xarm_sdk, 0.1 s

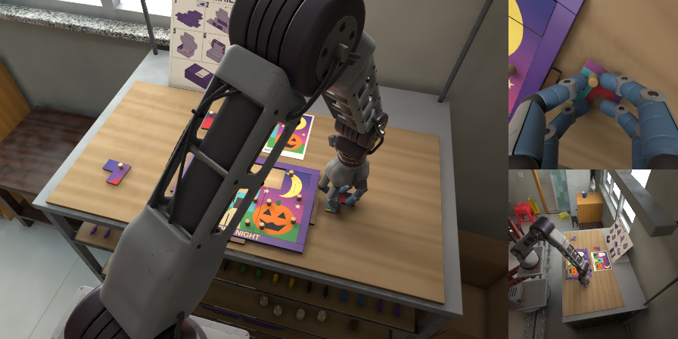R 714 -253 917, 0 0 -100, 56 -83 1, 13, tips 18 -14 146, 18 15 146, -18 16 146, -18 -13 147. Base. Camera 156 -192 1677, 60 17 -78, 26 -97 -1
arm.set_servo_cartesian([713.9, -253.0, 916.5, 179.7, 0.1, 33.9])
arm.set_gripper_position(86)
arm.move_thumb(18.4, -13.6, 146.3)
arm.move_index(18.4, 15.2, 146.3)
arm.move_middle(-18.4, 15.5, 146.1)
arm.move_ring(-18.4, -12.7, 146.5)
base.move(0.0, 0.0, 0.0)

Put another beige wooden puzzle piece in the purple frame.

arm.set_servo_cartesian([713.8, -253.0, 916.7, 179.7, 0.1, 33.9])
arm.set_gripper_position(41)
arm.move_thumb(18.4, -10.8, 146.3)
arm.move_index(18.4, 11.2, 146.3)
arm.move_middle(-18.4, 11.6, 146.1)
arm.move_ring(-18.4, -10.4, 146.5)
